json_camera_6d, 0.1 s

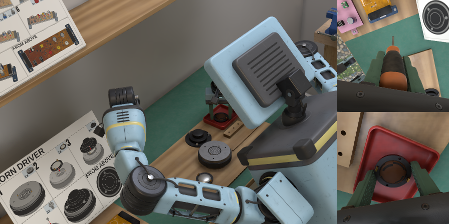R 204 15 2179, 8 80 60, -99 2 11, 58. L -112 132 1694, 9 80 59, -29 -55 79, 29. Base. Camera 1360, -7 -80 -60
{"right": {"position": [0.204, 0.015, 2.179], "rotation": [-0.074, 0.605, -0.792, -0.994, 0.021, 0.109], "gripper": 0.058}, "left": {"position": [-0.112, 0.132, 1.694], "rotation": [-0.954, 0.237, -0.184, -0.287, -0.545, 0.788], "gripper": 0.029}, "base": [0.000, 0.000, 0.000]}

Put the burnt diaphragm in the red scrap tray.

{"right": {"position": [0.204, 0.015, 2.179], "rotation": [-0.074, 0.605, -0.793, -0.994, 0.021, 0.109], "gripper": 0.073}, "left": {"position": [-0.112, 0.132, 1.694], "rotation": [-0.954, 0.236, -0.184, -0.287, -0.545, 0.788], "gripper": 0.000}, "base": [0.000, 0.000, 0.000]}
